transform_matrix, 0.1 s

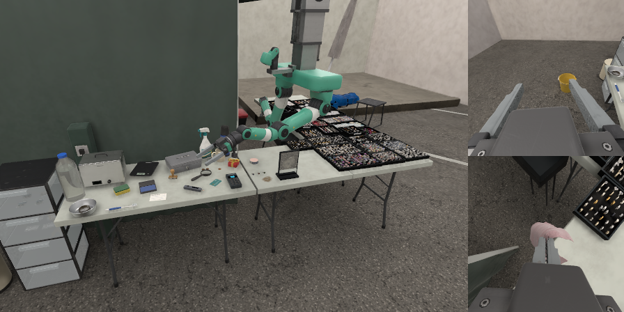R -102 -577 968, -37 -21 -91, -50 87 0, 2. L 739 356 1221, 92 19 -34, 21 -98 0, 80. Base. Camera 1001 1453 1814, -32 -83 -46, -93 36 0
right matrix: -0.785 -0.497 -0.369 -0.102 -0.452 0.868 -0.208 -0.577 0.424 0.003 -0.906 0.968; gripper: 0.002
left matrix: 0.336 0.207 0.919 0.739 0.070 -0.978 0.195 0.356 0.939 -0.001 -0.343 1.221; gripper: 0.080
base: 0.000 0.000 0.000

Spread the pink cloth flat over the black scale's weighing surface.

right matrix: -0.785 -0.499 -0.368 -0.102 -0.453 0.867 -0.209 -0.576 0.423 0.002 -0.906 0.968; gripper: 0.000
left matrix: 0.336 0.208 0.919 0.739 0.070 -0.978 0.196 0.357 0.939 -0.001 -0.343 1.221
base: 0.032 0.057 0.061
